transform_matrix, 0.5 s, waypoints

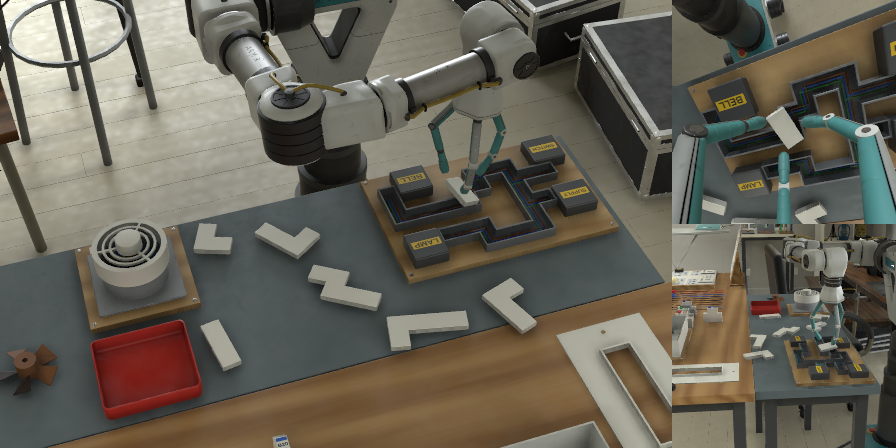R 335 148 74, 1 -10 -99, 72 69 -7, 54, tips 0 -34 199, 29 17 199, -29 17 199. Camera 1679 -414 1372, -69 17 -70, 27 96 -3
matrix: -0.691 0.723 0.009 0.335 0.718 0.688 -0.104 0.148 -0.082 -0.065 -0.995 0.074; gripper: 0.054; thumb: 0.000 -0.034 0.199; index: 0.029 0.017 0.199; middle: -0.029 0.017 0.199

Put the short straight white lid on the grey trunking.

matrix: -0.715 0.698 -0.042 0.339 0.678 0.678 -0.286 0.147 -0.171 -0.233 -0.957 0.068; gripper: 0.055
